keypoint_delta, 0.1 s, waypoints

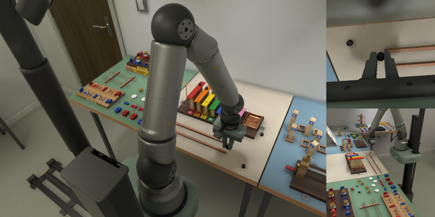R 172 732 586, 0 100 0, -83 0 57, 13. Base. Camera 810, -8 65 76, 99 12 0

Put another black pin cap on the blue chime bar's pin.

R521466602497499501504499496 B500500500
